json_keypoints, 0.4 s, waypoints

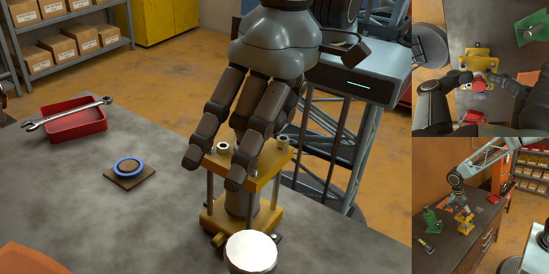R 623 149 1096, 7 0 -100, 100 0 7, 26, tips 0 -26 158, 30 125 157, 0 24 160, -30 124 157. Base. Camera 1010 342 1398, -65 -49 -58, -61 79 0
{"arm": {"points": [614.2, 148.6, 1215.8, 599.4, 148.9, 1094.5, 645.6, 149.0, 1097.7], "thumb": [0.0, -26.0, 158.1], "index": [30.3, 125.1, 156.5], "middle": [0.0, 23.5, 160.2], "ring": [-30.3, 124.4, 157.3]}, "base": [0.0, 0.0, 0.000]}

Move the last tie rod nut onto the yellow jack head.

{"arm": {"points": [593.9, 148.7, 1213.0, 582.0, 140.7, 1091.6, 617.8, 169.1, 1094.9], "thumb": [0.0, -26.2, 157.9], "index": [30.3, 124.9, 156.7], "middle": [0.0, 24.1, 159.8], "ring": [-30.3, 124.3, 157.5]}}
